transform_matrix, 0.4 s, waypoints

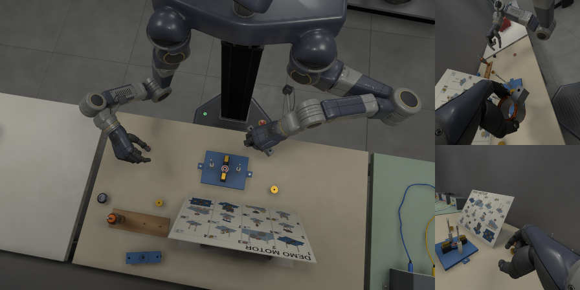R 399 -257 1013, 6 62 -78, 88 33 33, 15, tips 15 26 124, 15 68 125, 6 44 74, -10 40 66, -21 39 59. L 287 117 1035, 0 1 -100, -39 92 1, 49, tips 17 -14 124, 24 -78 125, 6 -78 125, -10 -43 56, -22 -42 50. Base. Camera 603 33 2010, -27 -6 -96, -18 98 -1
right matrix: -0.466 0.883 0.057 0.399 0.707 0.333 0.624 -0.257 0.532 0.331 -0.779 1.013; gripper: 0.015; thumb: 0.015 0.026 0.124; index: 0.015 0.068 0.125; middle: 0.006 0.044 0.074; ring: -0.010 0.040 0.066; little: -0.021 0.039 0.059
left matrix: -0.922 -0.388 -0.004 0.287 -0.388 0.922 0.013 0.117 -0.002 0.014 -1.000 1.035; gripper: 0.049; thumb: 0.017 -0.014 0.124; index: 0.024 -0.078 0.125; middle: 0.006 -0.078 0.125; ring: -0.010 -0.043 0.056; little: -0.022 -0.042 0.050
base: 0.000 0.000 0.000

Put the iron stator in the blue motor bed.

right matrix: -0.467 0.882 0.055 0.399 0.706 0.335 0.624 -0.258 0.532 0.331 -0.779 1.012; thumb: 0.016 0.026 0.124; ring: -0.010 0.041 0.065
left matrix: -0.658 -0.753 -0.009 0.349 -0.753 0.658 0.007 0.043 0.001 0.012 -1.000 1.070; gripper: 0.034; thumb: 0.019 -0.049 0.115; index: 0.022 -0.059 0.121; middle: 0.006 -0.060 0.120; ring: -0.011 -0.042 0.056
